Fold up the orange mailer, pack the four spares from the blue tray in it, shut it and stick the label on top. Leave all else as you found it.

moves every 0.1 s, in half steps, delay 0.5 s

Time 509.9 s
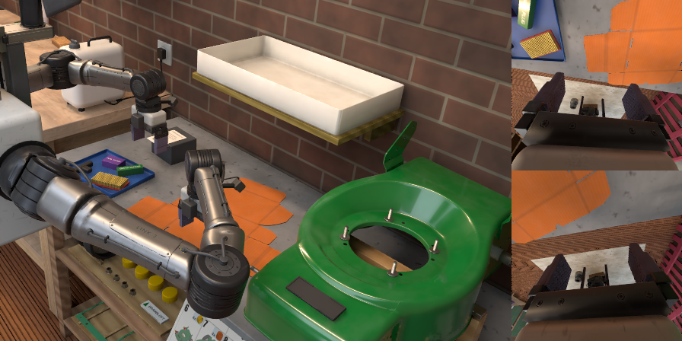C530 R481700522500600500572500430094e495666442 L437688608500600500572500430094e365651646

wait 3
R500502500e499494498 L500502500e500496500
Re497488499 Le500494500
Re497486497 Le498492501
Re497486497 Le498490501
Re497482497 Le498490501
Re497480497 Le497488499
Re497478497 Le497486499
Re497476497 Le497484499
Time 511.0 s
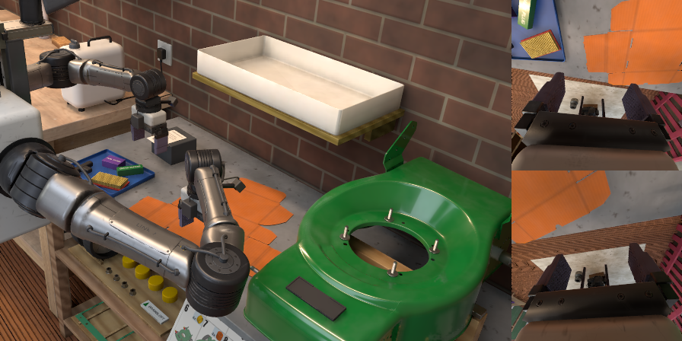C530 R481700522500600500572500430094e494665442 L437689608500600500572500430094e365651646

Re495474497 Le497482499
Re495474497 Le497482499
Re496472499 Le497482499
Re496472499 L500502500e499482496
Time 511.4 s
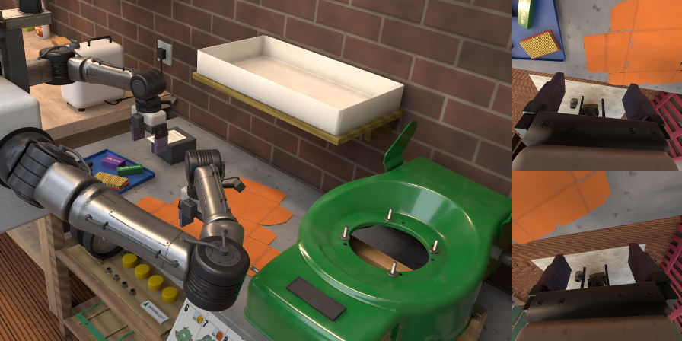C530 R481700522500600500572500430094e493660441 L437689608500600500572500430094e365647646

Re496472499 Le499480496
Re496472499 Le499480496
Re496472499 Le499480496
Re496474501 Le499480496
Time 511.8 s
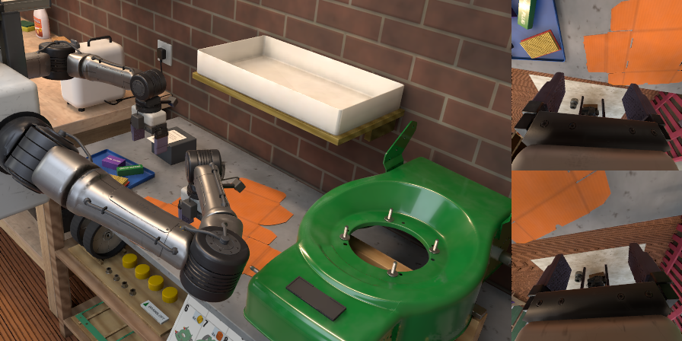C530 R481700522500600500572500430094e493656441 L437689608500600500572500430094e365644646

Re496476501 Le499482496
Re496476501 Le499484496
Re494476502 Le499482496
Re494476502 Le498480494
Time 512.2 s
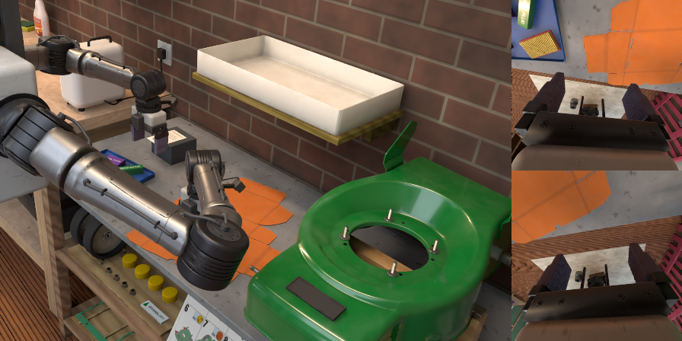C530 R481700522500600500572500430094e492649441 L437689608500600500572500430094e364640645

Re495474504 L500498500e500478494
Re495474504 Le500478494
R500498500e495476504 Le500480494
Re497482503 Le501484496
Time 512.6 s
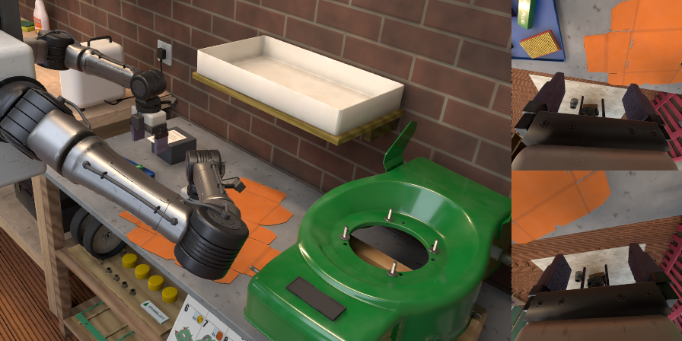C530 R481700522500600500572500430094e491643441 L437689608500600500572500430094e364635644

Re497486503 Le499488496
Re496488501 Le499490496
L500498500
R500498500e501492502 Le499494498
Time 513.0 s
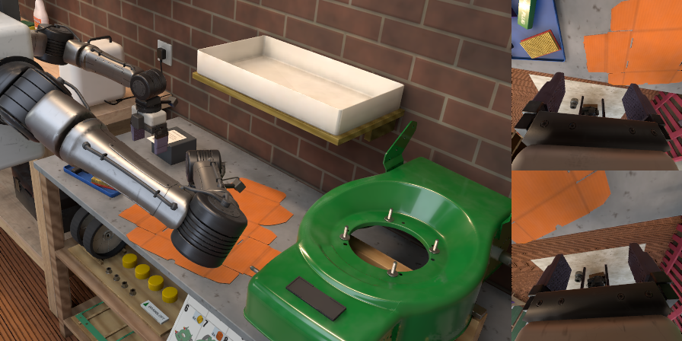C530 R482700522500600500572500430094e490638442 L437689608500600500572500430094e364631643

hold
hold
hold
hold
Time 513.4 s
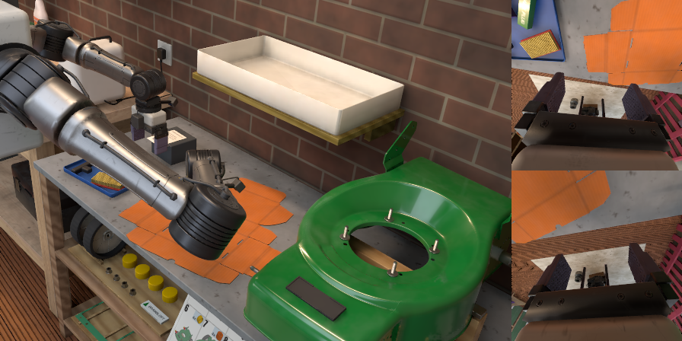C530 R481700522500600500572500430094e489635443 L437689608500600500572500430094e364628642

L500498500
hold
hold
R498500501 L496500499 B501500499
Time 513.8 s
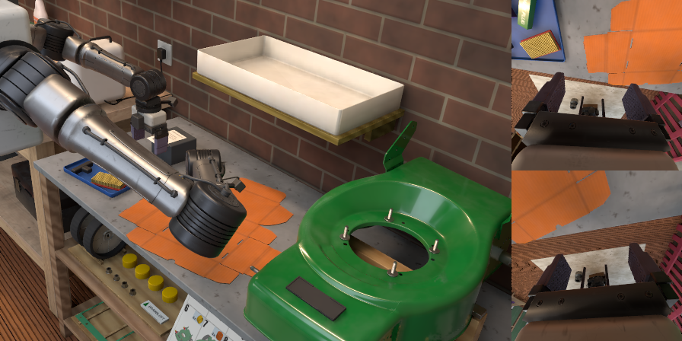C530 R481700522500600500572500430094e489634443 L437689608500600500572500430094e364628641

R495500504500498500500 L489500499500498500500 B503500496
R492500507500496500500 L484498501500496500500 B505500493
R490500508500496500500 L477498501500496500500 B507500490
R486500509500494500500 L470500499500496500500 B509500487
R482500510500494500500 L464500499500494500500 B511500485
R480498511500494500500 L460500500500492500500 B513500483
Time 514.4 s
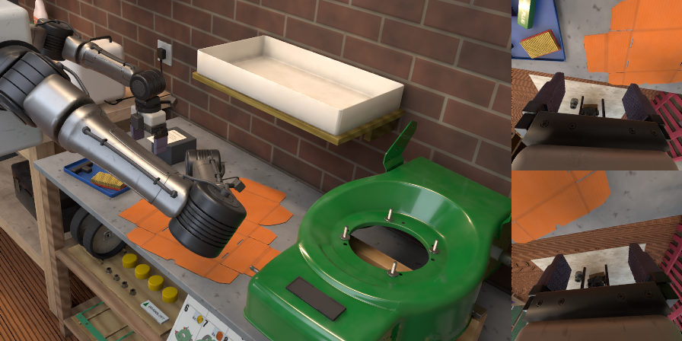C530 R481700522500600500572500430094e489634443 L436689608500600500572500430094e364628642

R480498511500492500500 L456500502500492500500 B514501481
R479500513500490500500 L453500498500492500500 B514501479
R477500514500492500500 L451500497500492500500 B515500479
R478500509500492500500 L454500496500492500500 B515501479
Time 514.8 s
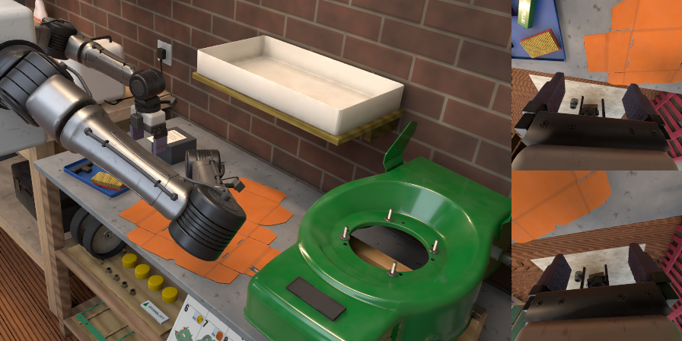C530 R481700522500600500572500431094e489635443 L436689608500600500572500430094e365628646

R480500511500492500500 L455500498501490502500e466496513 B515502478
R477500514500492500500 L453500498499490503500e468494512 B515502479
R482500510500492500500 L459498497498492501500 B514502481
R484500509500492500500 L463500497500494500500 B512502482
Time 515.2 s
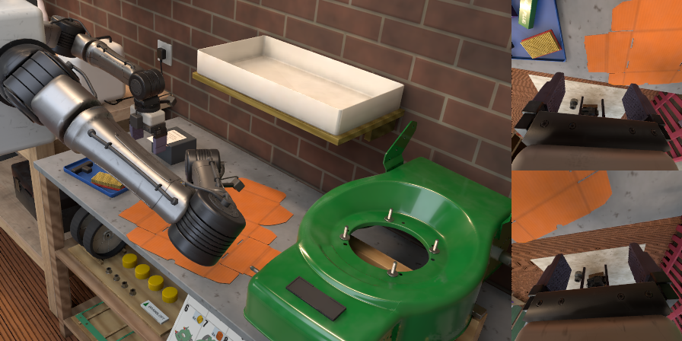C530 R481700522500600500572500431094e489638442 L436689608500600500572500431094e369629653

R484500508500494500500 L465500497500494500500 B511501484
R487500504500494500500 L470500497500494500500 B509501486
R492498502 L478500497500496500500 B507502489
R491500505500496500500 L481500500 B506501492
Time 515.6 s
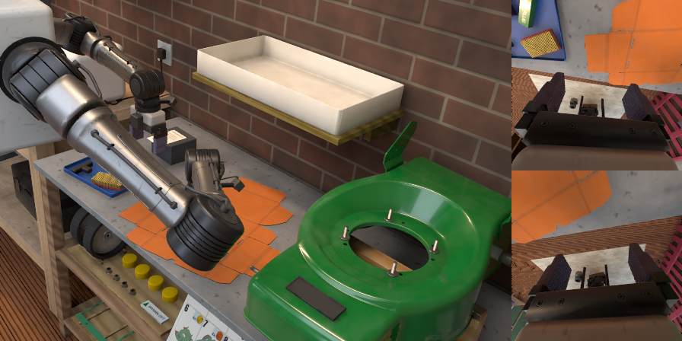C530 R481700522500600500572500431094e488640442 L436688608500600500572500431094e377628662

L489500499500498500500 B504501495
R500500500 L497500497
hold
R497500499
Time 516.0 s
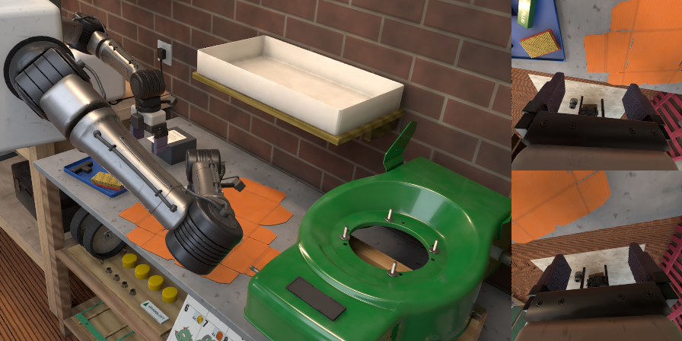C530 R482700522500600500572500431094e488642441 L437688608500600500572500431094e380629665

hold
hold
hold
hold
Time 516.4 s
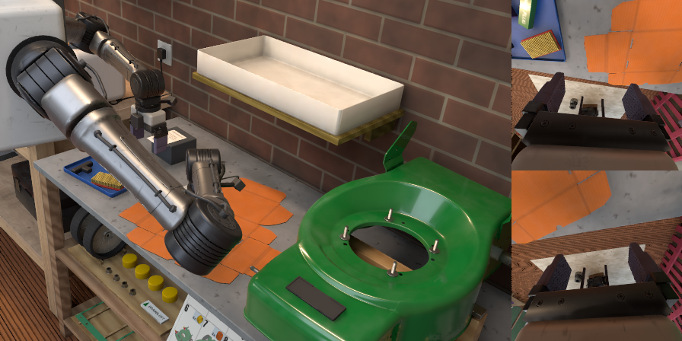C530 R481700522500600500572500431094e487642442 L436688608500600500572500431094e382629667

R515516501500496500460 L494522481500496500460
R532534506500492500460 L487548460500492500460
R547552508500488500460 L482574439500488500460
R561566512500484500500 L478590425500486500500
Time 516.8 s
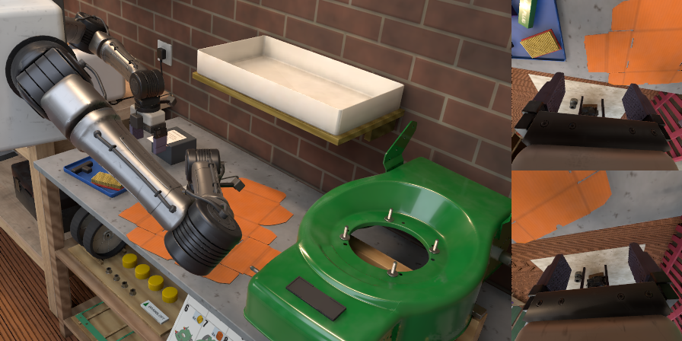C530 R481700522500600500572500431094e487642442 L436689608500600500572500431094e381629667

R570574513500482500460 L473596418500484500500e517578448
R572576514500482500460 L473598418500484500460e513576443
R566578514500484500460 L474600422500484500460e507578437
R554576512502486499460 L476598428499486498460e501572439
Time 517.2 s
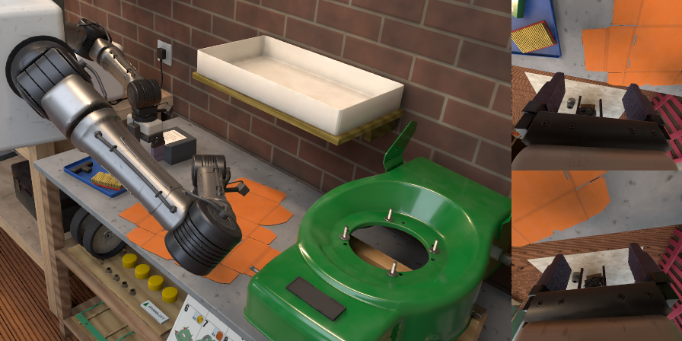C530 R486705523500600500575500434090e487643442 L434696602500600500575500434094e383633665

R532562506501492497460 L484580452499492498460
R513544502499498498460 L491558480500496500460
R503526501 L497534497500498500460
R501512502 L500514500498500501466
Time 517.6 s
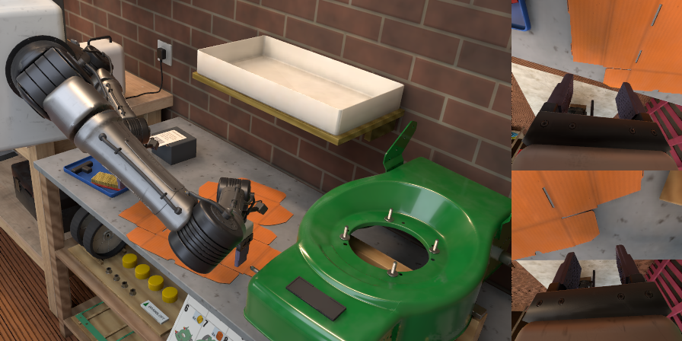C530 R501721526500600500583500444054e488647449 L429717584499600500583501444065e387650654

hold
L500500500500500500500
hold
hold
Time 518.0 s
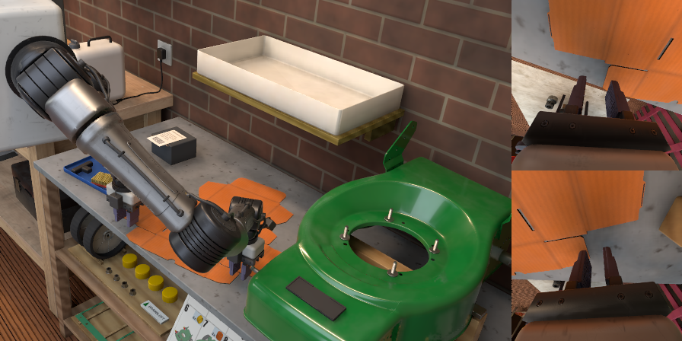C530 R507734527500600500586500448018e488652456 L426734576500600501586501449029e386662643

R500512500 L502512499
R498522501500498500500 L504524499
R496524501 L501524497
R498520501 L502518499
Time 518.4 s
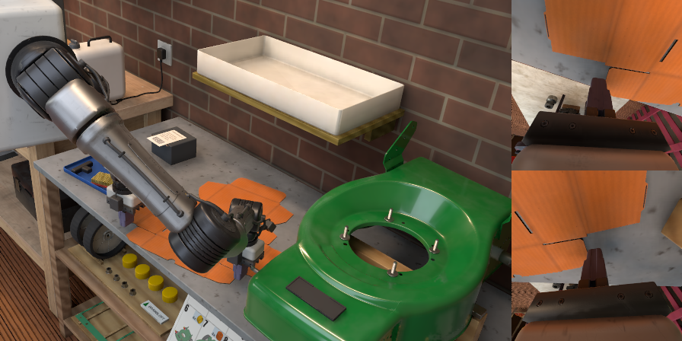C530 R507734527500600500586500448000e487653456 L426734576500600500586500449000e386663642

R499514503 L504512499
R499508503 L502508499
R500504500 L500504500
hold
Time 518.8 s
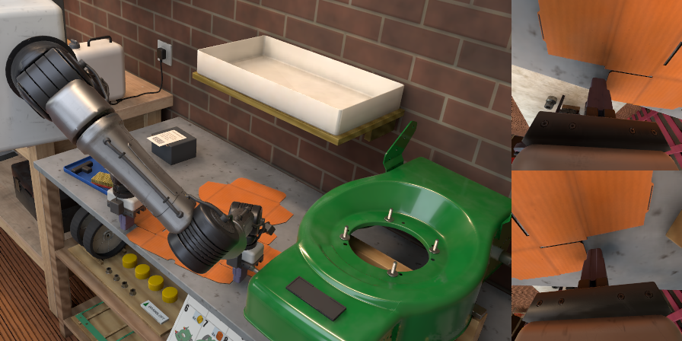C530 R507738527500600500586500449000e487654457 L426738575499600500586500449000e386664641

hold
R496502501 L503502497
R492502502 L507502496
R489502506 L511502494
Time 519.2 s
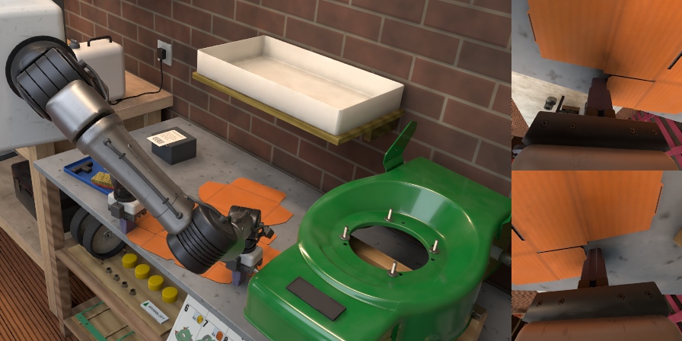C530 R507740528500600500586500449000e486656459 L426740575500600500586500449000e386665640

R487502506 L512502492e513498496
R491496505 L509496495e512496498
R491490505 L509490495e506496500
R491484505 L510482492e505494503
R485480507 L509478495e506492504
R471486501503504503500 L501482502499506496500
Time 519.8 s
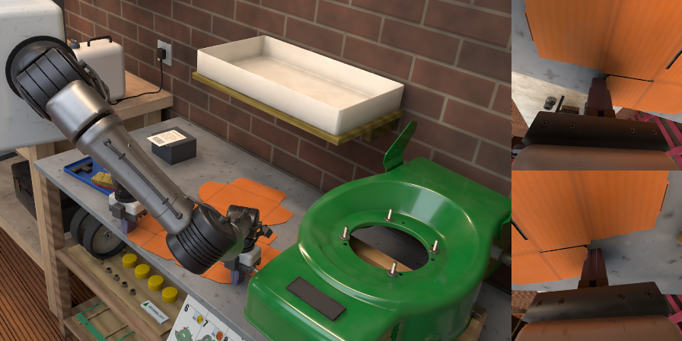C530 R506740528501600500586499449000e486656459 L427740575499600500586501449000e386666639

R454494496503510503500 L489490512499510496500
R434500490501514504500 L477496518497514499500
R423500489501516502500 L471496522497518499500
R421500490503518501500 L472496524499520498500
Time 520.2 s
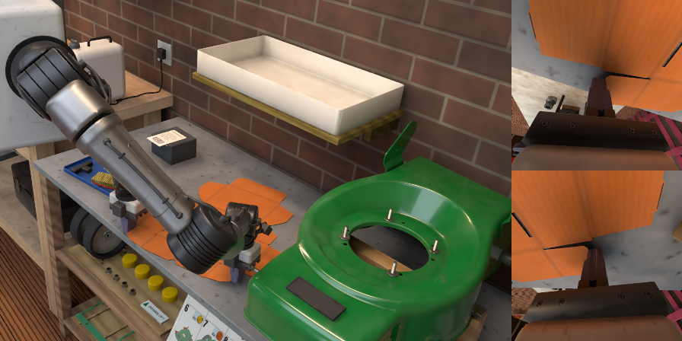C530 R505737528501600499586498449000e486655458 L428738574499600501586502449000e388665639

R422500492503518503500e482508478 L472496524497518499500
R430498493503516503500 L479496519497516497500
R442496498503512503500 L486494515497512497500
R461490502 L495488504497508499500e501486510
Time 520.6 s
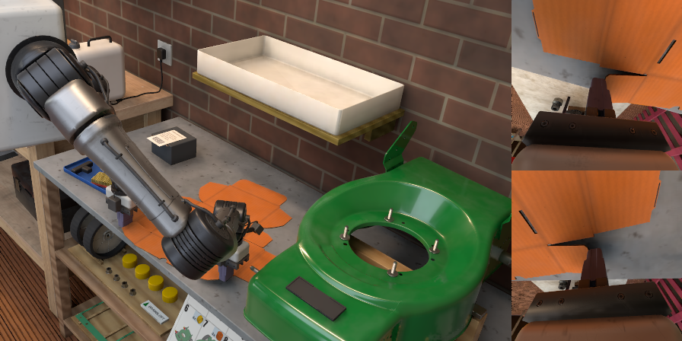C530 R496736526501600499581499442000e484655454 L423736578499600501581501442000e386662643

R478484509 L504482494e512488504
R485480513 L515478487
R484480516 L515478487
R487486513 L513484487
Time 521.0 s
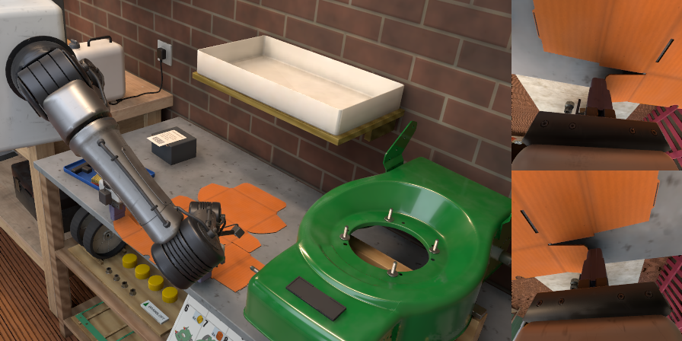C530 R482735523501600499572498431000e480657448 L417735584499600501573501431000e380658650

R489494510 L510492491
L508498493
R494502506
hold
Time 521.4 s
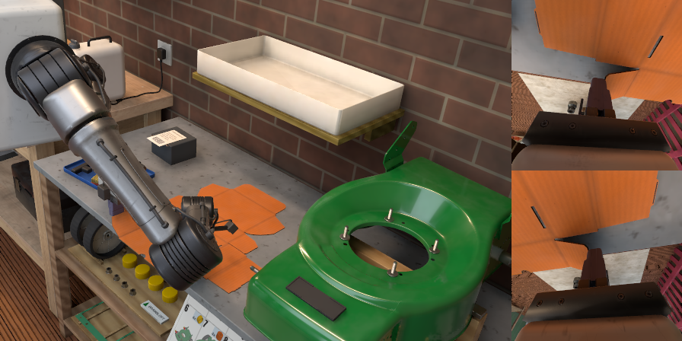C530 R479731524501600499572499430000e480657448 L417731583499600501572501430000e381657651

hold
R510518491 L490516509
R520532479 L479532519
R515542482 L482542516
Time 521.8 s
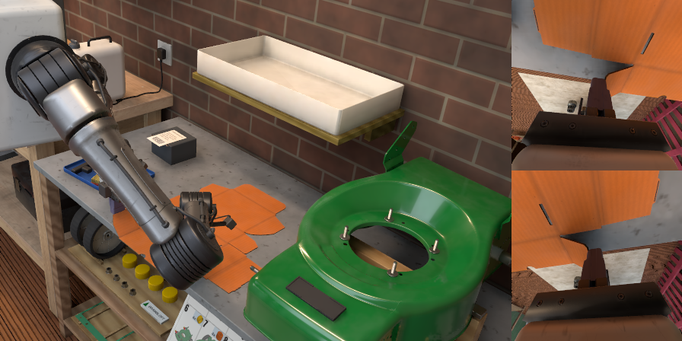C530 R478729525501600499572499431000e480656448 L418729583499600500572501430000e383656651

R506540494 L495542504
R497526503 L505526496
R492504509 L510504491
R489482512 L511482490e516494499
R486468515 L515468487e520490502
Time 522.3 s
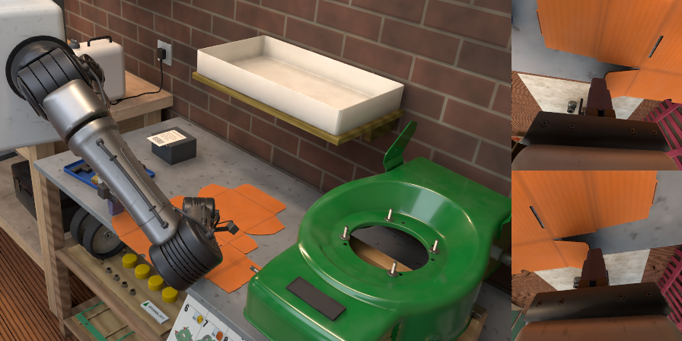C530 R480733523500600500572500431000e480656447 L416733585499600500572500430000e380657651

R479462519 L521460481e525492498
R471460526 L527458474e531494492
R463462535 L535462465e539498483
R458468539501500502500 L540468462499500498500e543502476
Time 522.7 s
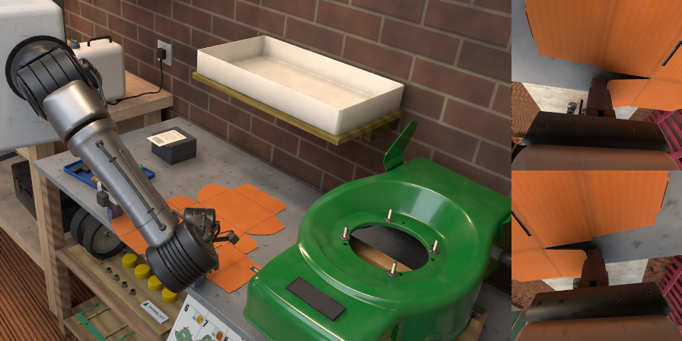C530 R480739522500600500572500431000e478658448 L416739585499600500572500430000e379659649

R459480541504500505500 L541480459496500495500e536506474
R461494540508500510500 L541494459491500492500e524508477
R461510536513500515500 L538510462487500487500
R464522533518500517500 L534520468484500482500
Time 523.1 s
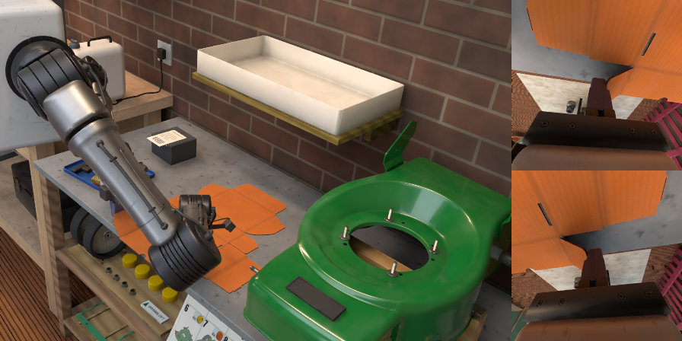C530 R476729527501600500572500430000e480658450 L420729580500600500572500431000e386657648

R471532526519500519500 L527530474481500481500
R478536522516500518500 L521536481481502481500
R487536513510500511500 L513538487489500487500
R494534506 L504534494496500495500
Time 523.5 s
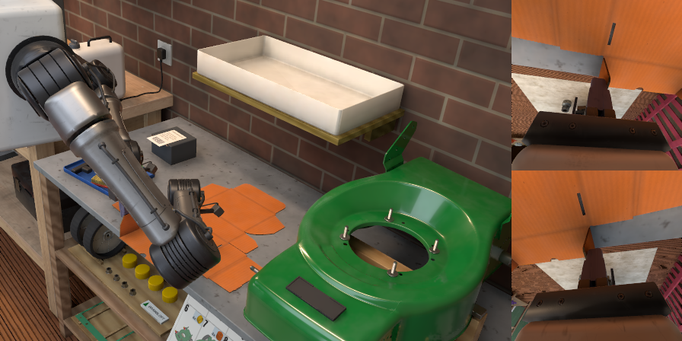C530 R468726534497600503572505430000e479661454 L428726572503600497572496431000e391658644

R496526501503500501500 L503528497
R498518501 L502520499e504502494
R500510500 L500510500
hold
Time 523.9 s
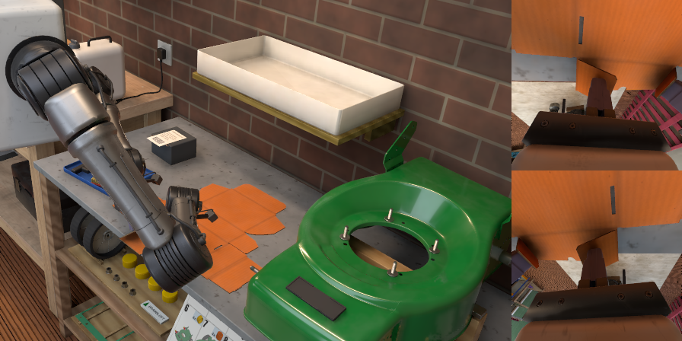C530 R461733541482597517570524432000e474666455 L435733566517597483569476432000e388664641

hold
R501502497497500499500 L498502501
R508482491496500495500 L492482507503500503500
R519458481493500492500e523476486 L480456517507500508500
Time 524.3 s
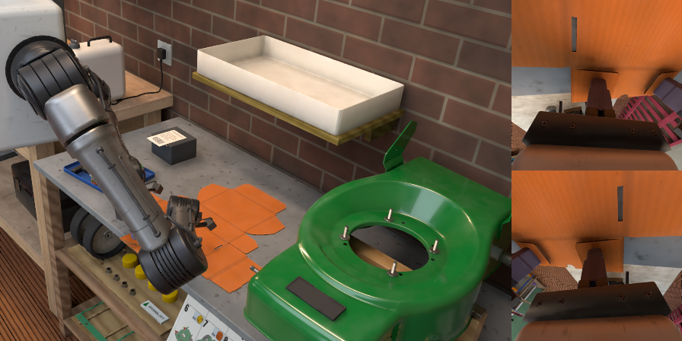C530 R460738542481596518569526433000e473667456 L436738565519597482569474432000e388665639

R540438462484500484500 L462438538514500517500
R565434449478500478500 L448434561522500522500e498456547
R587456465481500479500 L461456586521500520500e493448551
R603484494484500484500 L490484604516500518500e486450549
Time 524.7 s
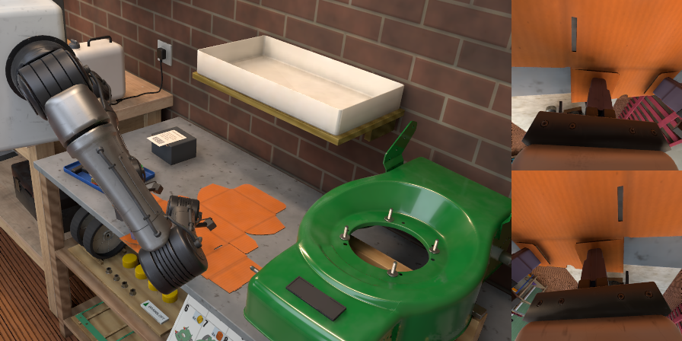C530 R461737541482597517570525433000e473667456 L436738566518597482569475432000e388665639

R607504532491500490500 L524504612e488454542
R604512561 L554514607503500503500
R601516570 L565516603
R599518571 L567516602
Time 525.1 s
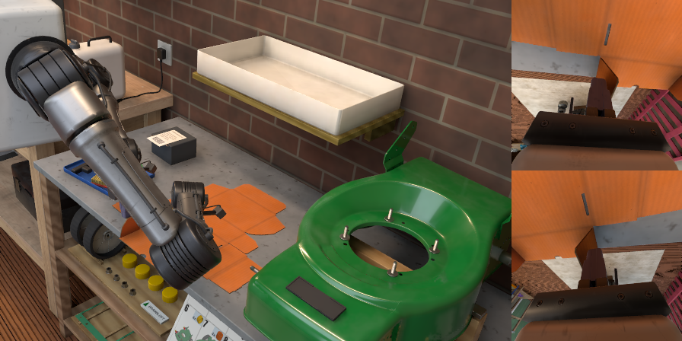C530 R471725533494600506572508431000e479660452 L427725576506600494571491430000e387658647

R596516569 L565518601e512476511
R591518565 L562518593e518480505
R566526546 L544524563
R533532523 L521532531
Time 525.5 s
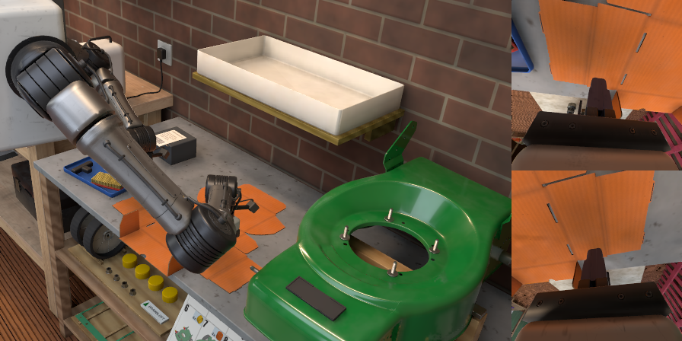C530 R497726543500600500572500431000e487658465 L436726602500600500572500430000e385647657

R508526506 L503528510
R503514501 L501514502
hold
hold
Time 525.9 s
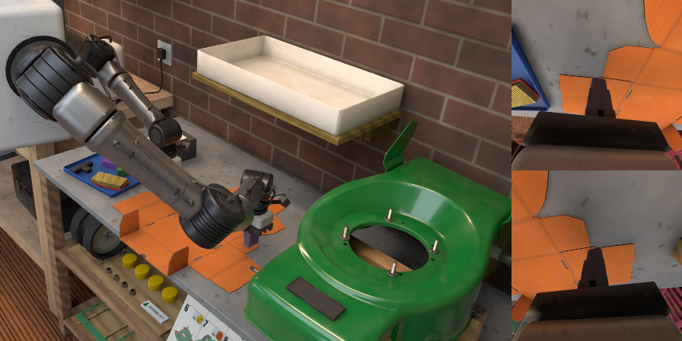C530 R516731556500600500572500430000e489658484 L449731622500600500572500430000e388643658

hold
hold
R500512500 L502512499
R499524503 L502522499
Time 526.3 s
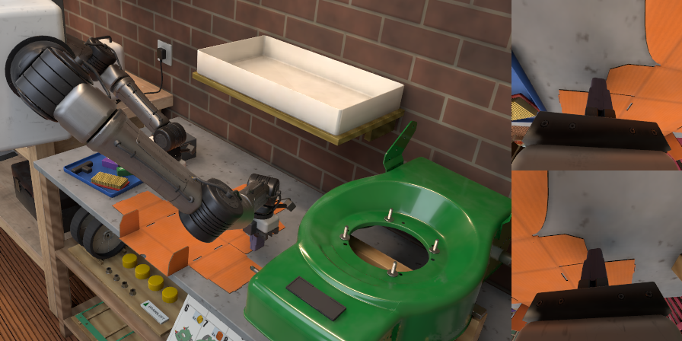C530 R518734557500600500572500430000e488659487 L450735623500600500572500430000e389645656

R497528503 L501526497
R497524503 L503524497
R497514505 L505514496500498500500
R496504506 L506504494
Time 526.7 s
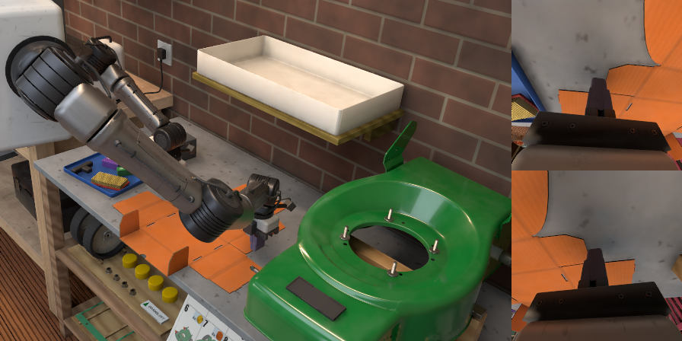C530 R518735557500600500572500430000e488659487 L450735623500600500572500430000e389646656

R494502506 L508502493
R490502509 L510502491
R492496507 L504496494
R492490507 L504490494
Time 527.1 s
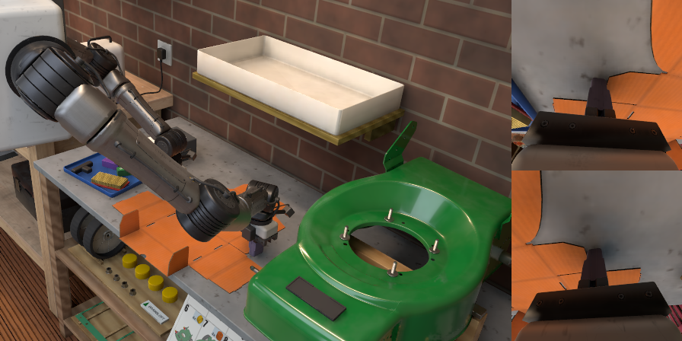C530 R517740558500600500572500430000e487661489 L450740622500600500572500430000e390648654

R492482507 L506482494
R492476509 L508476493
R491472511 L511470490
R487470513 L513468487
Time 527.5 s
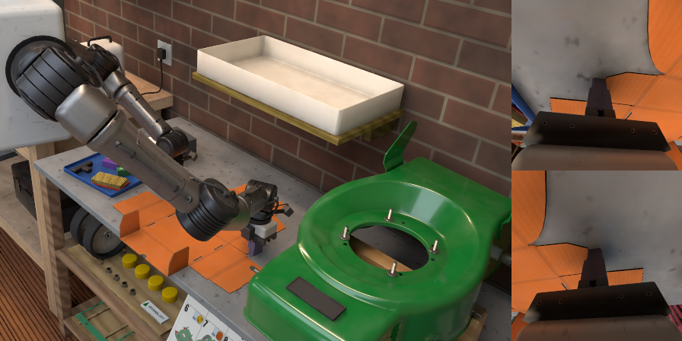C530 R517740559501600499572499430000e486661490 L451740622499600500572501431000e391649653

R486472515e510488499 L514470485e512484504
R484478516 L514476485
R487486513 L513484487
R489494510 L508494491
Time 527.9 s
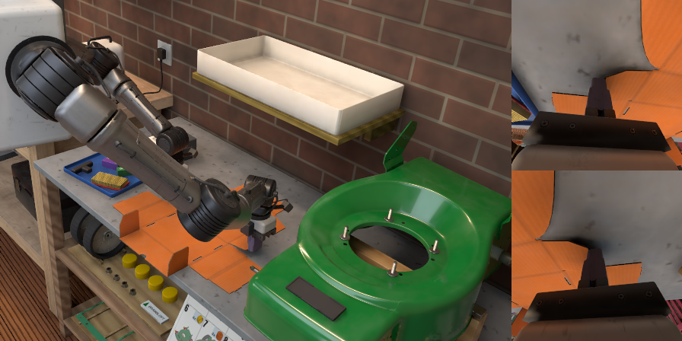C530 R516735559501600499572499430000e487660488 L452735621499600501572501431000e391647654

L506498494
hold
L504502494
hold
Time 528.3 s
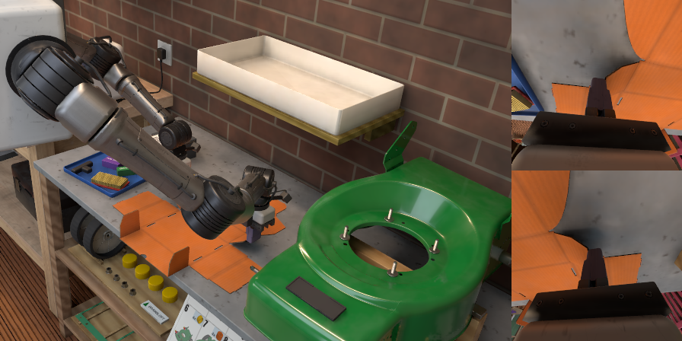C530 R515730561501600499572499430000e489658488 L454730619499600500572501431000e392644655

R494506502 L501504497
R508518491 L490516508
R518532479 L481530519
R515540482 L482542516
